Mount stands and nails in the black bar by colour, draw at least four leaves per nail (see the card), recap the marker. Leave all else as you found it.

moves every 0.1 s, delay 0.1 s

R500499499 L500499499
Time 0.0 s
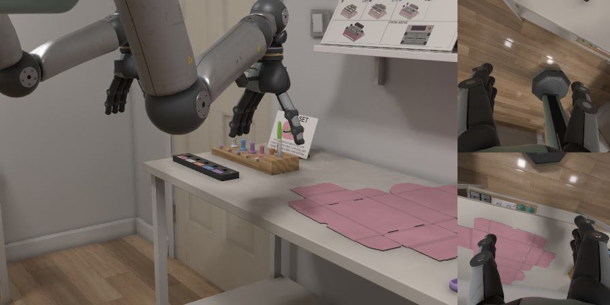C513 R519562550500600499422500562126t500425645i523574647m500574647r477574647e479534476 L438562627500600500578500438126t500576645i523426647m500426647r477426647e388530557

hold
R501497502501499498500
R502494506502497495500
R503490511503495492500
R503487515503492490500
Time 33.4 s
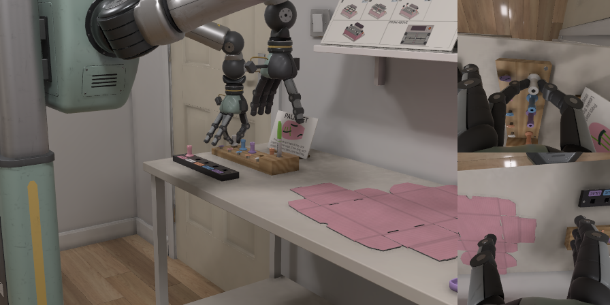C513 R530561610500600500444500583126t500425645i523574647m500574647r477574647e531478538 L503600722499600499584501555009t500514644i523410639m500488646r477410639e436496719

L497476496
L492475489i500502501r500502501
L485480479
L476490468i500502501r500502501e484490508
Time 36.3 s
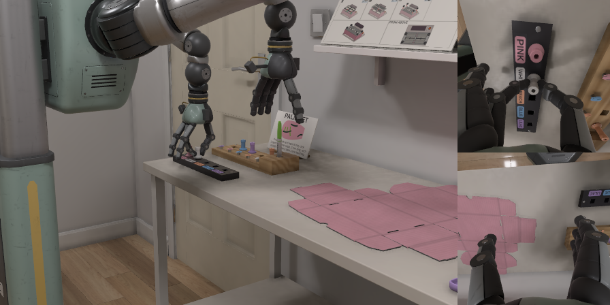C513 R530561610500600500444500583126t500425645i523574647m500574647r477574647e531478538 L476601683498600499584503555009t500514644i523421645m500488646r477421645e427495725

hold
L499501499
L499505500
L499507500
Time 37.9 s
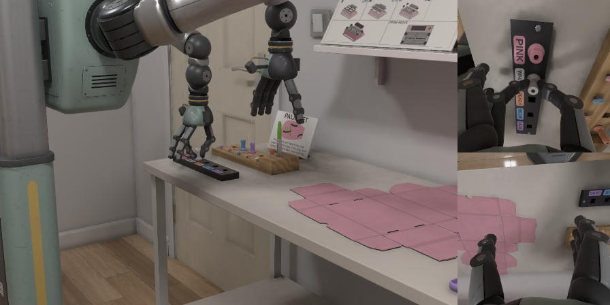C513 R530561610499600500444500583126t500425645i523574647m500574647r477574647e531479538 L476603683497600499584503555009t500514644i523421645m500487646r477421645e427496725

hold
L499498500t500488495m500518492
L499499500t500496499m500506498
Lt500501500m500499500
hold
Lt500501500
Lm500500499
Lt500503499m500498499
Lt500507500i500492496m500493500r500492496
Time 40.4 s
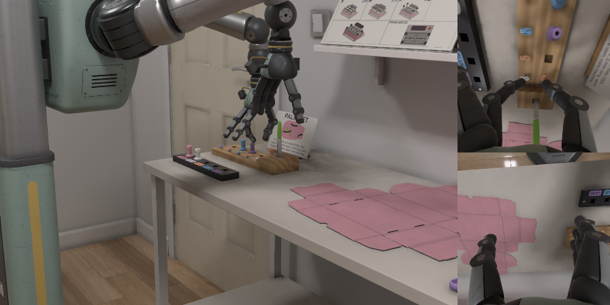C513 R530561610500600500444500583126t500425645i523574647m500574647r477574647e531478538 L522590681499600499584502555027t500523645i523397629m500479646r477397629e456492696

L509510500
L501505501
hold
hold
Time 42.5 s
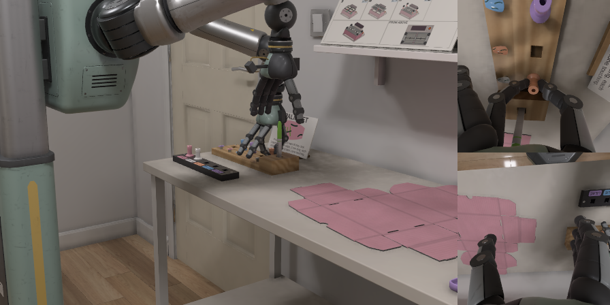C513 R530561609500600500444500583126t500425645i523574647m500574647r477574647e531478538 L531603680500600499584501555009t500514644i523401632m500487646r477401632e462502689

Lt500486494i500506505m500521490r500506505
L498499501t500492497i500507505m500513495r500507505
Lt500493498i500507504m500511496r500507504
Li500505503r500505503
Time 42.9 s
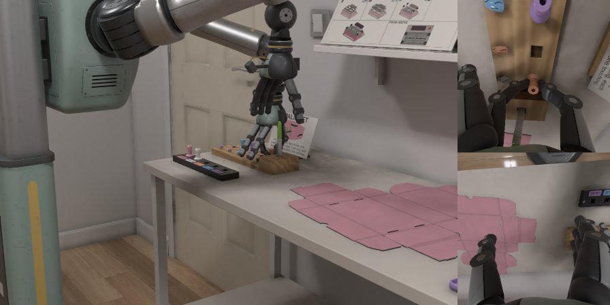C513 R530561609500600500444500583126t500425645i523574647m500574647r477574647e531478538 L531603680500600499584501555009t500513644i523406637m500487646r477406637e462502689

Lt500493497i500506503r500506504
Li500507504r500507504
L498496500r500505503
L498490500i500505503r500502501
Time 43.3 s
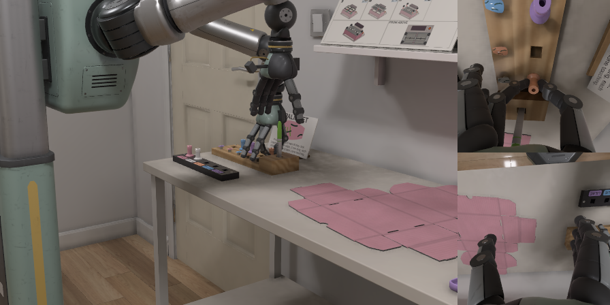C513 R530561609500600500444500583126t500425645i523574647m500574647r477574647e531478538 L531602681500600499584501555010t500514645i523416642m500487646r477415642e462502689

L498483500r500501500
L498479500
L494476499t500492497m500513495r500501500
L486475498t500490496i500500499m500515493r500503501
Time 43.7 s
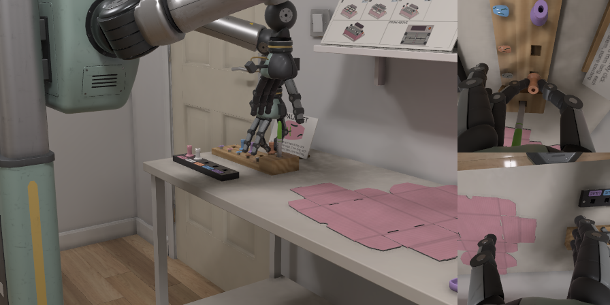C513 R530561609499600500444500583126t500425645i523574647m500574647r477574647e531478538 L531597681500600499584500555010t500514645i523420645m500487647r477419644e461498690

L473480496t500488495m500518492e484480521
L459490493t500487494i500501500m500520490r500503501
L451497492t500485493m500522489
L449500492t500484493m500524488
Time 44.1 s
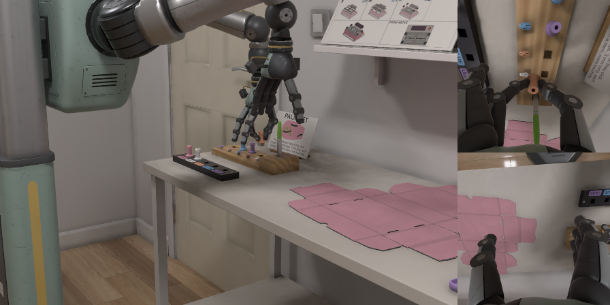C513 R530561609499600500444499583126t500425645i523574647m500574647r477574647e531478538 L523589679500600500584500555009t500514645i523421644m500487646r477421644e453490700

L449500491t500489495i500502501m500517492
L448499491t500491497m500515494
L450499491t500493497m500512495
L451501491m500511496e477499518
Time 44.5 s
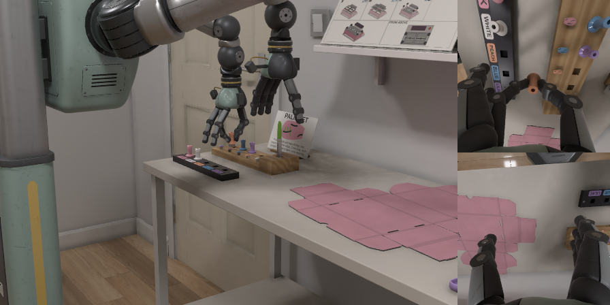C513 R530561610499600500444500583126t500425645i523574647m500574647r477574647e531478538 L499589676501600500584500555009t500513644i523422645m500487646r477422645e441489713

L461507493t500493497e484501512
L478517496
L491522498
L497520500
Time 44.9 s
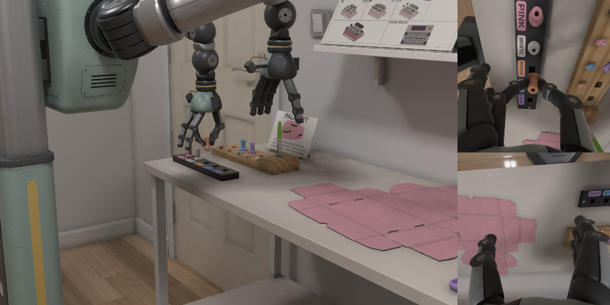C513 R530561610500600500444500583126t500425645i523574647m500574647r477574647e531478538 L483593673501600499584500555010t500514645i523423645m500487647r477422645e434490719

L499512500
L499504499m500512495
L499500499
hold
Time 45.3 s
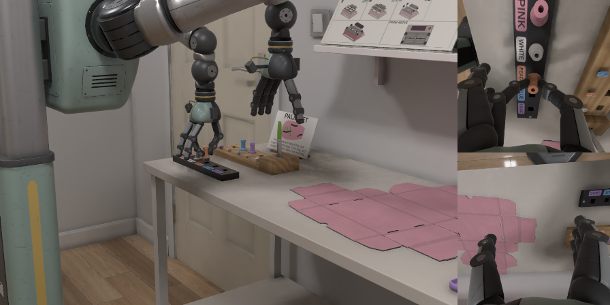C513 R530561610499600500444500583126t500425645i523574647m500574647r477574647e531478538 L482599673500600499584500555010t500514645i523423645m500487647r477422645e435494719

hold
hold
hold
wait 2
L501500500499500502500
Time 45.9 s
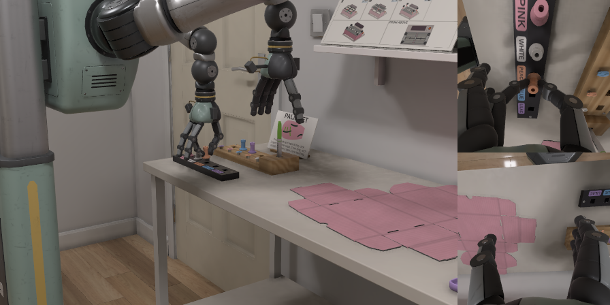C513 R530561610500600500444500583126t500425645i523574647m500574647r477574647e531478538 L482599673500600499584500555009t500514645i523423645m500487647r477422645e435494719

L502501499498500503500
L501503499
L499503500
L498503500500500500500
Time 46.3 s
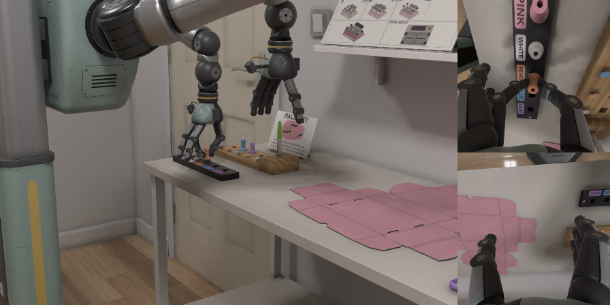C513 R530561610500600500444500583126t500425645i523574647m500574647r477574647e531478538 L483600672497600498584504555009t500514645i523423645m500487647r477422645e436495719

L499503500
L499502500
hold
hold
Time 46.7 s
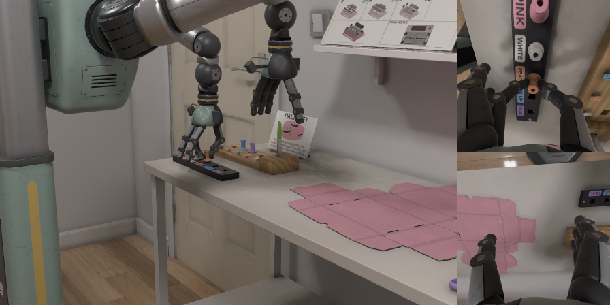C513 R530561610500600500444500583126t500425645i523574647m500574647r477574647e531478538 L483601673497600497584504555009t500514645i523423645m500487647r477422645e436496719

L499503500
L499507500
L499508500
L499508500
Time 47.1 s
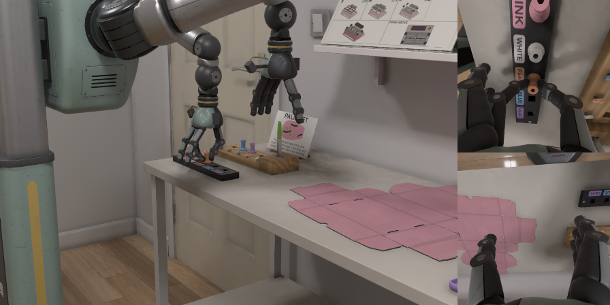C513 R530561610500600500444500583126t500425645i523574647m500574647r477574647e531478538 L483603673497600497584504555009t500513644i523423645m500487646r477422645e437497719

L499511500t500492497i500499500m500515494
L499513501t500490496m500517493
L499513501t500488496m500519493
L499512500t500487495m500522492
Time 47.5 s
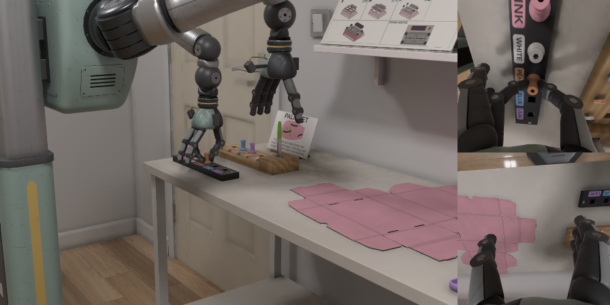C513 R530561609500600500444500583126t500425645i523574647m500574647r477574647e531478538 L483603672497600498584504555009t500513644i523422645m500486645r477422645e437498718

L499508500t500486494m500524490
L498503500t500485494m500525490
L498498500
L498495500
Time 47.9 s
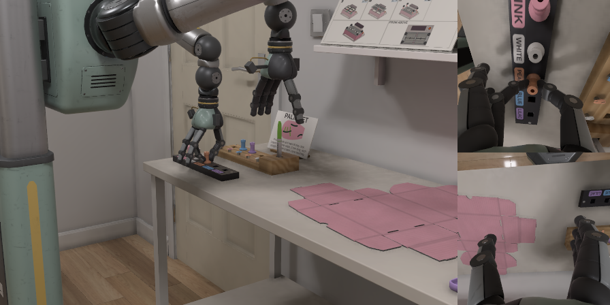C513 R530561610499600500444500583126t500425645i523574647m500574647r477574647e531479538 L483603672497600497584504554008t500513644i523422645m500487645r477422645e437498718

L499495500
Lt500486494m500522490
L499496500t500484493m500524488
hold
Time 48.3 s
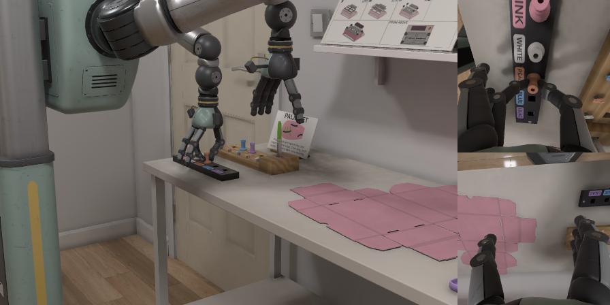C513 R530561610499600500444500583126t500425645i523574647m500574647r477574647e531478538 L483603672497600497584504555008t500513644i523422645m500487646r477422645e437497719

Lt500488494m500519491
L499498500t500496498m500507497
Lt500501500m500499500
hold
L499499500t500501500
Lm500500499
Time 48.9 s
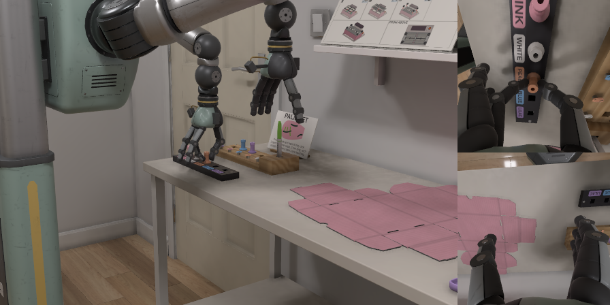C513 R530561610500600500444500583126t500425645i523574647m500574647r477574647e531478538 L483602672497600497584504555013t500515645i523422645m500485647r477422645e437497719

Lt500503500m500498500
Lt500508500i500492496m500493500r500492496
Lt500507500i500486492m500493500r500486493
L499493500i500483489m500496500r500486492
L499483500i500485489r500487491
L500474501i500489491r500488491e496482500
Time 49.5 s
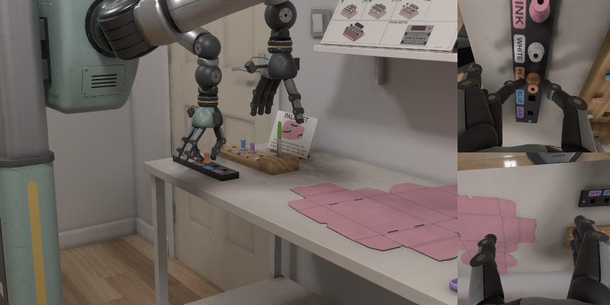C513 R530561610500600500444500583126t500425645i523574647m500574647r477574647e531478538 L483602673497600498584504555025t500521645i523410639m500479647r477411639e437497719

L501471503i500493494
L508478514i500496497r500494496
L518490529r500497498
L526496539500500499500
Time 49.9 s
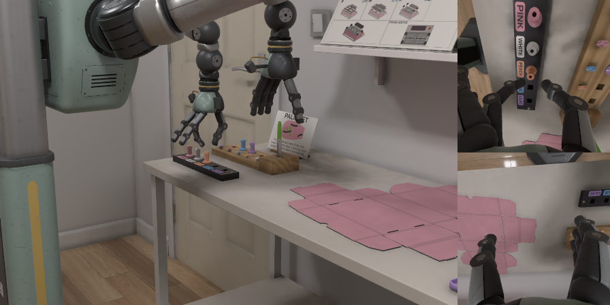C513 R530561609500600500444500583126t500425645i523574647m500574647r477574647e531478538 L485591675497600498584504554026t500522645i523399630m500479647r477399630e434490719

L528499543501500499500
L528499544501500499500
L529499544501500498500e510500493
L528499543
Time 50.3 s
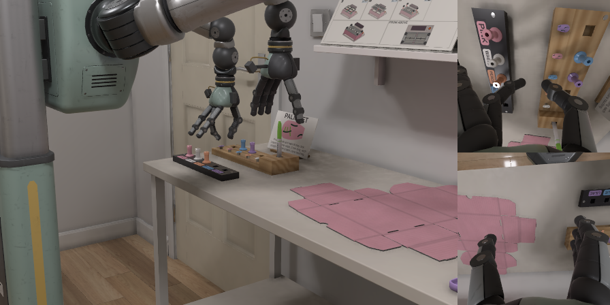C513 R530561610500600500444500583126t500425645i523574647m500574647r477574647e531478538 L497590693498600498584503555026t500522645i523398629m500479647r477398630e435490719

L527499541
L521503532501500499500
L512509519
L504509507
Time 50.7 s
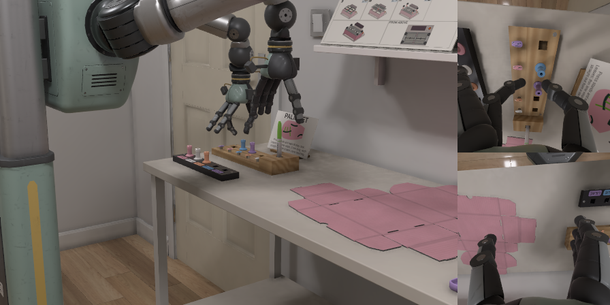C513 R530561610500600500444500583126t500425645i523574647m500574647r477574647e531478538 L509591710499600498584502554026t500522645i523398629m500479647r477398630e440491715

L500504502
hold
hold
L498501499
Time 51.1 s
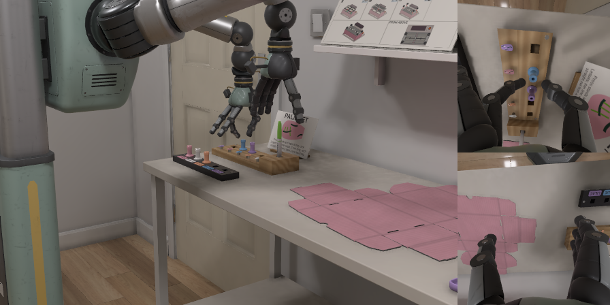C513 R530561610500600500444500583126t500425645i523574647m500574647r477574647e531478538 L511594712500600499584501554026t500522645i523398629m500479647r477398630e441493714

L499507499
L499513499
L499515499
L499515499t500498500m500502500
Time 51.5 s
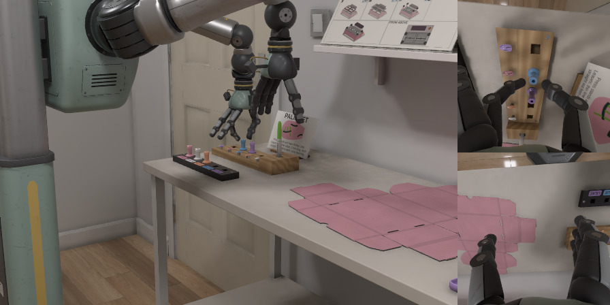C513 R530561610500600500444500583126t500425645i523574647m500574647r477574647e531478538 L511597712500600499584501555026t500522645i523398629m500479647r477398630e442495714

L498511500t500495500m500505500
L498506500t500495500
L499502500t500495500m500505500
L499501499t500495500m500505500
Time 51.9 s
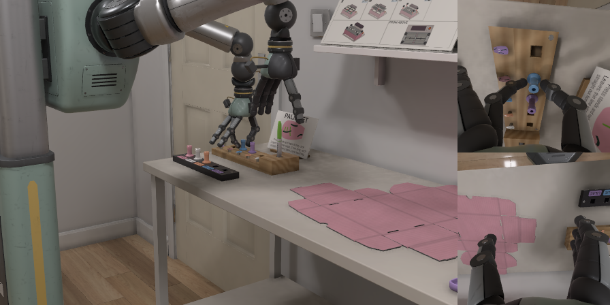C513 R530561610500600500444500583126t500425645i523574647m500574647r477574647e531478538 L510602712499600499584501555020t500519645i523398629m500482647r477398630e443498714

Lt500495500m500505500
L499500500t500495500m500505500
L499500500t500497499m500504499
Lt500492496i500504503m500514494r500502501
Lt500486493i500506505m500523488r500505504
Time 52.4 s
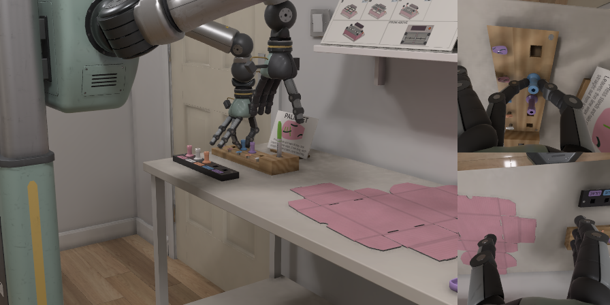C513 R530561610500600500444500583126t500425645i523574647m500574647r477574647e531478538 L511602712500600499584501555012t500515645i523398629m500486647r477398630e443498714

Lt500484492i500506505m500525487r500507506
Lt500484493i500506505r500506505
L498493500i500506505r500504503
L498486500i500507505r500504503
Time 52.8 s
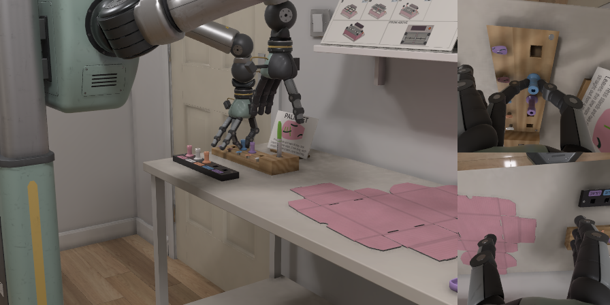C513 R530561610500600500444500583126t500425645i523574647m500574647r477574647e531478538 L511603712500600499584501555009t500513644i523403634m500488646r477406636e443498714

L499479500t500487494i500507504m500521490
L498475498t500492497m500514494r500503502
L495475489t500494498i500505503m500511496
L490478478t500493497i500507504m500513495
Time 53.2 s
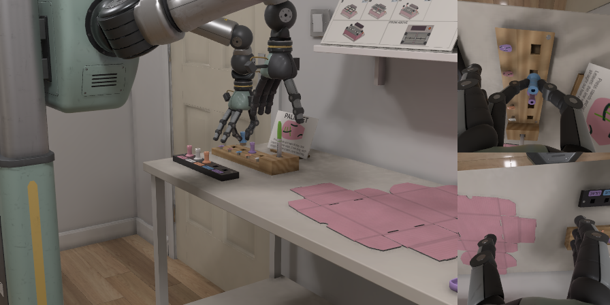C513 R530561610500600500444500583126t500425645i523574647m500574647r477574647e531478538 L510596712500600499584501555009t500513644i523412640m500487646r477410639e441494714

L484487465t500491496m500515493e493489503
L480495455t500489495i500504502m500518492e495493502
L479499450t500487495i500502501m500520491
L479500451t500486494i500502501m500523489
